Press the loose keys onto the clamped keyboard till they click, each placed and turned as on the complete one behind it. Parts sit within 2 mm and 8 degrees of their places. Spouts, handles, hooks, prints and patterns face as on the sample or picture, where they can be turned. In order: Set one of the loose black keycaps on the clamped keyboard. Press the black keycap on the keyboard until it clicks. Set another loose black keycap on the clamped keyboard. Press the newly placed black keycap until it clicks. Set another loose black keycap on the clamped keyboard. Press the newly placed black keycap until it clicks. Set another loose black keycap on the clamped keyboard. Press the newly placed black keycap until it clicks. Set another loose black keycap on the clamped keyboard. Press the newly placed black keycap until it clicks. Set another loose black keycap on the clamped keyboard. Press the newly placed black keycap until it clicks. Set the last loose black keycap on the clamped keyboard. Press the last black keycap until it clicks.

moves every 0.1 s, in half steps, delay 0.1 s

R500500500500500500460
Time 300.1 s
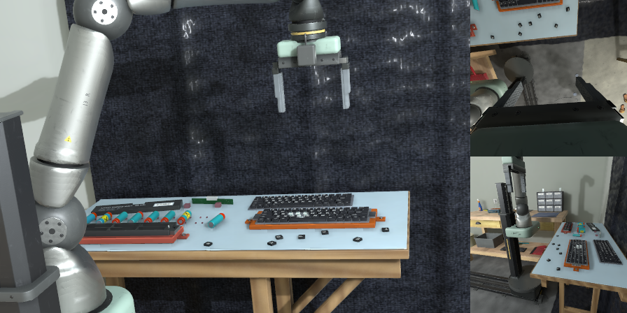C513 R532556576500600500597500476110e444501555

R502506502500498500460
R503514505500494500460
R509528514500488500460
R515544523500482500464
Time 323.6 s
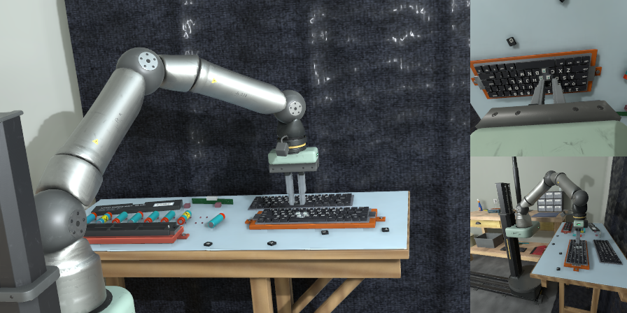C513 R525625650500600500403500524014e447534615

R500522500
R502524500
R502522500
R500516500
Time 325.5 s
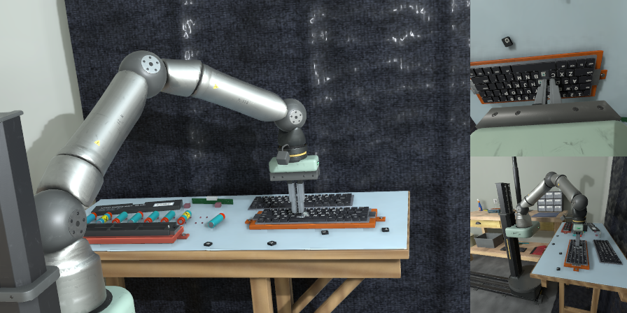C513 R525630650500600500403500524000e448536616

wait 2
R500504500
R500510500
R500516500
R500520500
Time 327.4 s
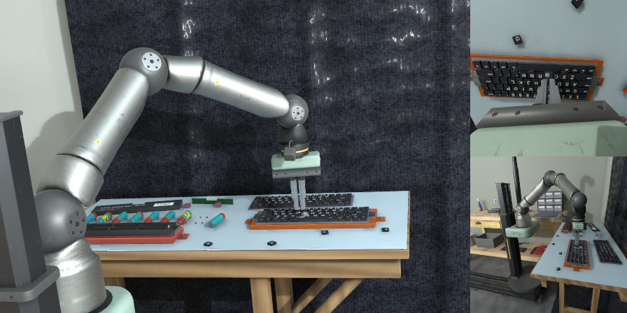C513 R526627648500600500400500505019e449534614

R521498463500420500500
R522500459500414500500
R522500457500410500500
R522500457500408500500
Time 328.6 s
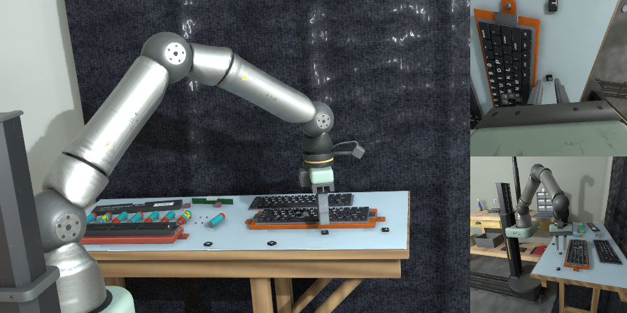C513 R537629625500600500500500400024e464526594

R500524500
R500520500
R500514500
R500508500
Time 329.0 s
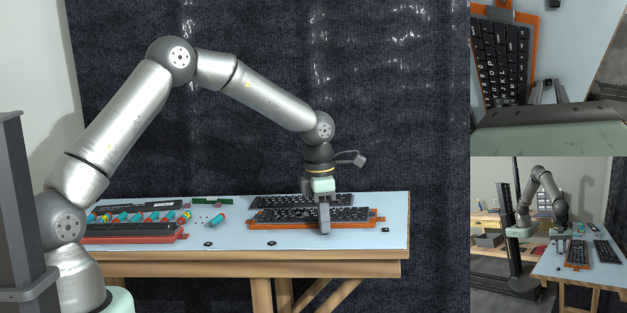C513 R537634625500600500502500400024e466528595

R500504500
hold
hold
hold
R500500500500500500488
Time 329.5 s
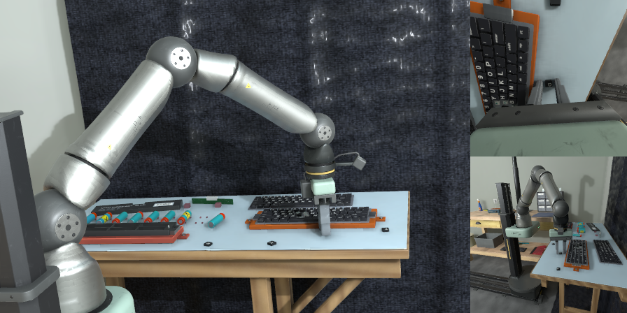C513 R537635625500600500501500400024e466529595

hold
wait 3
R500500500500500500497
R500496500
R500490500
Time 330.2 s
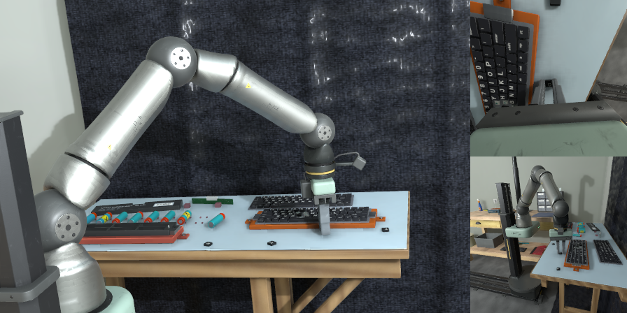C513 R537635625500600500501500400014e466529595

R500480500
R500468500
R498462502500506500500
R498464509500516500500
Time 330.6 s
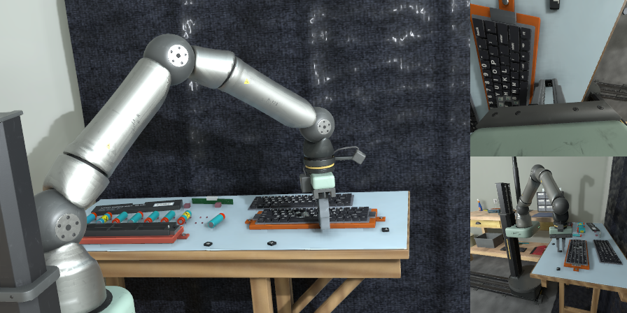C513 R537631625500600500501500400014e465527594

R495474515500532500500
R492488522498546500500
R489496527498560500500
R489500533500574500500
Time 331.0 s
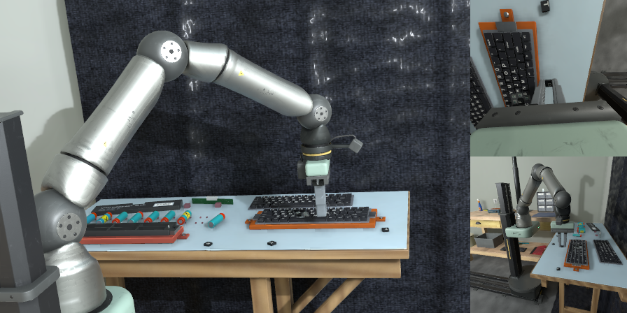C513 R536625628500600500479500402014e462526596

R487500537502580500500
R487500537500582500500
R487500537500584500500
R488500539500584500500
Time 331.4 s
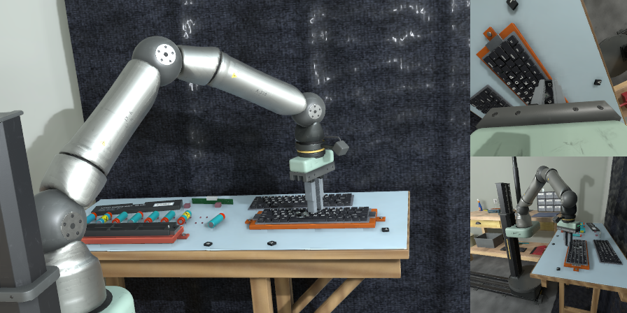C513 R533625636500600500428500430014e458529603

R487500537500582500500
R487500537500580500500
R488500531500572500500
R491500526500560500500
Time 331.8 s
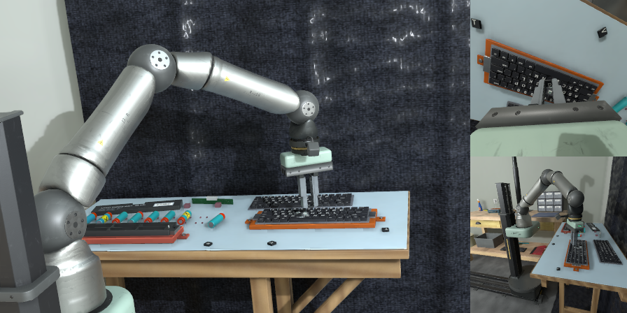C513 R531625644500600500401500486014e453533611

R494500520500546500500
R495502513500530500500
R498500509500516498500
hold
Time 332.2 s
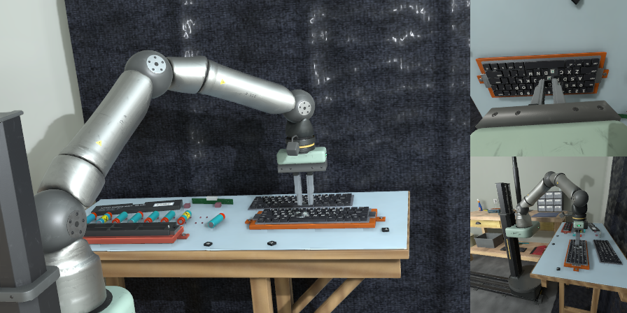C513 R529625649500600500402500521014e451536615

R500500500500500500500
hold
hold
R500510500
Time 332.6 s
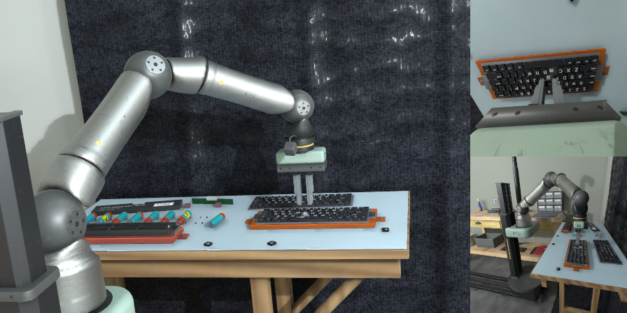C513 R529625649500600500403500524014e451536615

R500520498
R500526498
R500524500
R500516500
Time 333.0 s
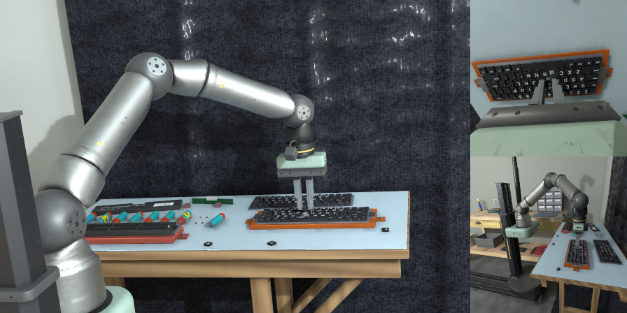C513 R529628649500600500403500524014e451537616

R500508500
R500504500
R500502500500500500506
hold
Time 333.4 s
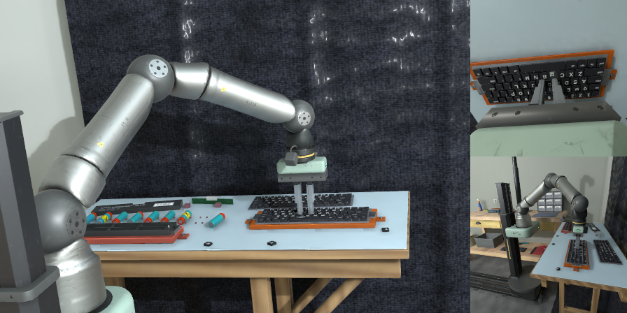C513 R529631649500600500403500524014e452538616

hold
hold
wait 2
R500496500
R500494500
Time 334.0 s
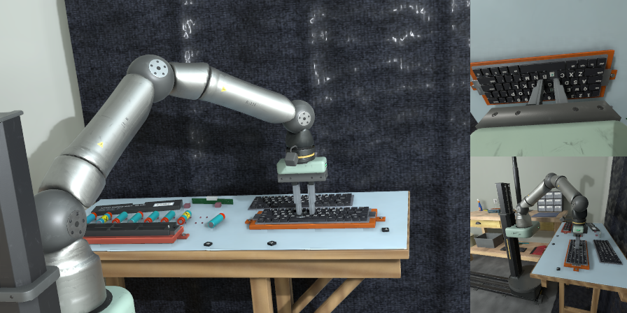C513 R529631649500600500403500524020e452538616

R500494500
R500496500
hold
R500500500500500500480
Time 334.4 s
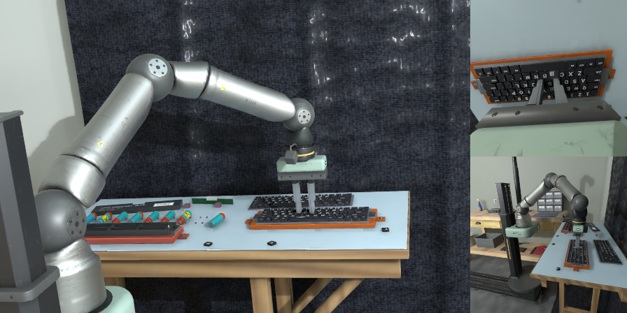C513 R529630649500600500403500524020e452538616

hold
hold
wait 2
R500504500
R500508500
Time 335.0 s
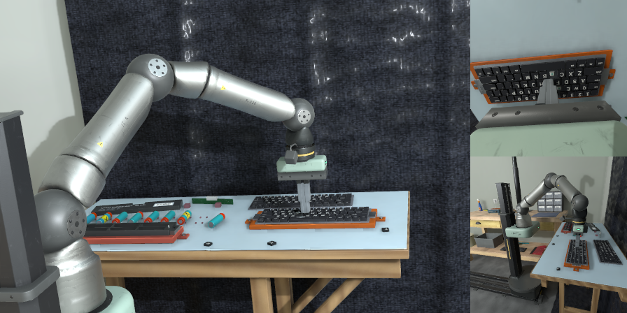C513 R529630649500600500403500524000e452538616

R500516500
R500522500
R500532500
R500540500
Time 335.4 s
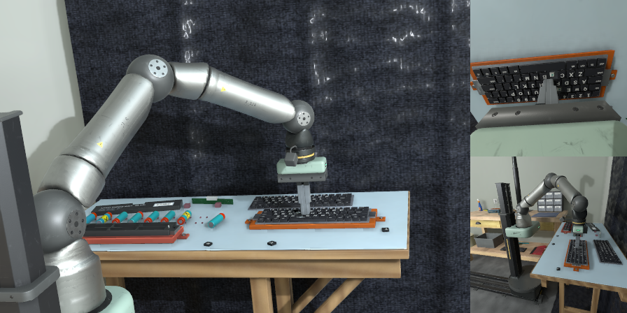C513 R529631649500600500403500524000e452538616

R500542500
hold
hold
R500520500
R500502500
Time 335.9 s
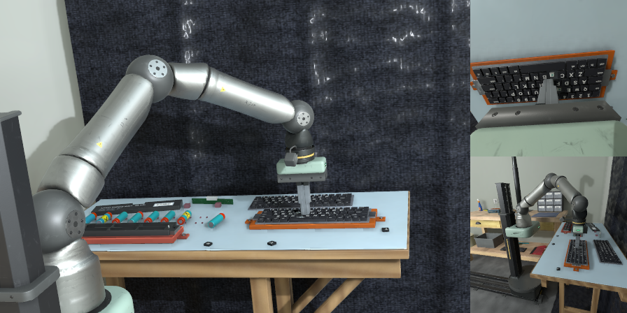C513 R529631649501600500403501524000e452538616

R500494500
R500488498502494500500
R494480491502482500500
R490478484500466500525
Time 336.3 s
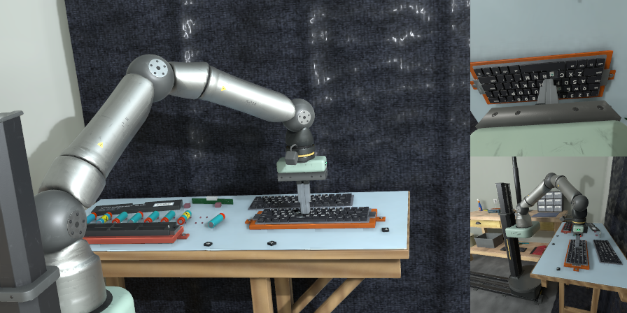C513 R529630649500600500402500522000e452537615

R485484477500448500500
R479494468500432500500
R474498463500418500500
R471500459500410500500
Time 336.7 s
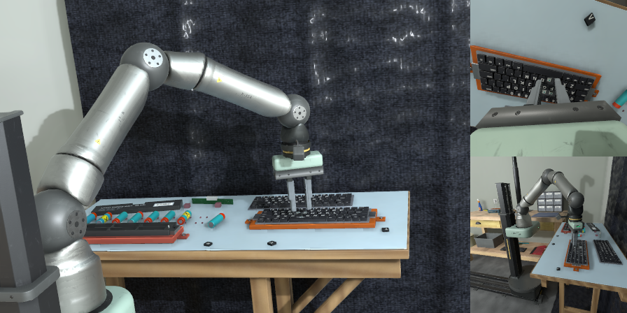C513 R525626644500600500401500485025e450530610

R473500457500408500500
R473500457500406500500
R471500459498406500500
R471500457498406500500
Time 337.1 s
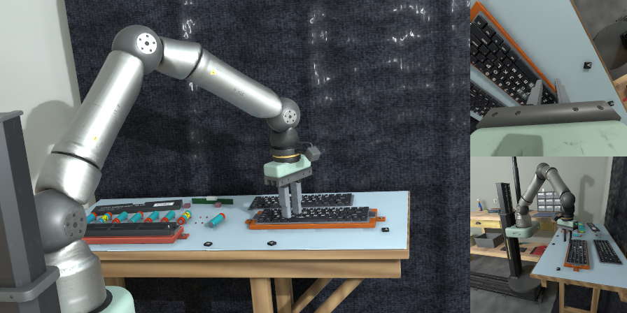C513 R519626634501600500434501425025e449521601

R471500457500408502500
R473500457500408502500
R473502459500408500500
R473506461500412500500
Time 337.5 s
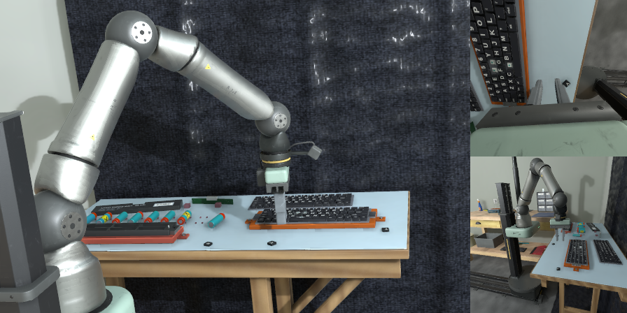C513 R513626625500600500499500400025e449514590

R477512466498426500500
R482518471498440500500
R488522480500458500500
R494526489500476500500
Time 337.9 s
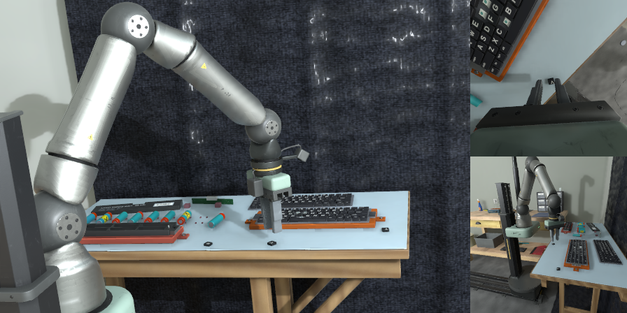C513 R508629618500600500553500415025e449510583

R497524496500490500500
R500520498
R500514498500500500500
R500508500
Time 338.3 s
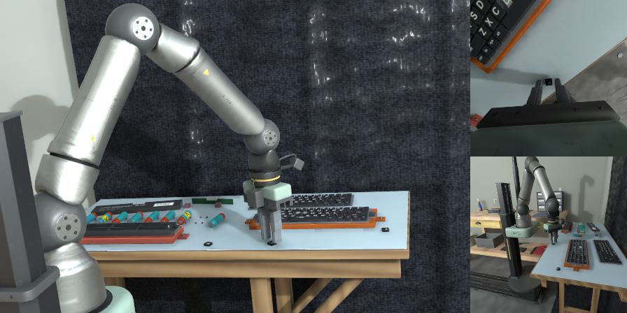C513 R507634616500600500563500422025e451511583

R500504500
hold
hold
hold
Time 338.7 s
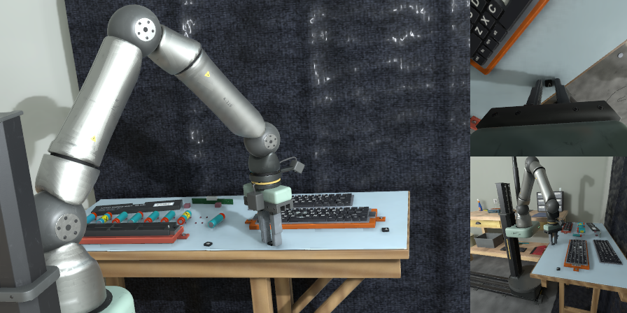C513 R507635616500600500563500422025e452512584

R500500500500500500487
hold
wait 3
R500500500500500500497
R500496500
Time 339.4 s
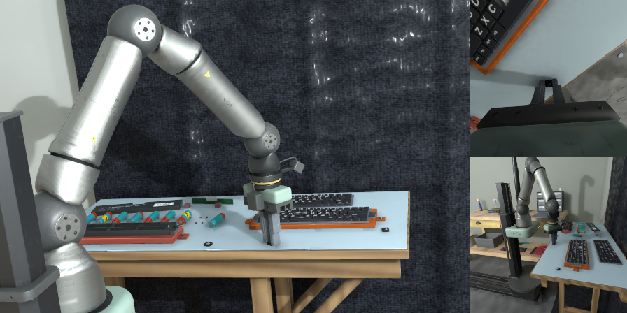C513 R507635616500600500563500422014e452512584

R500490500
R500480502500504500500
R503468505500512500500
R506462511500524500500
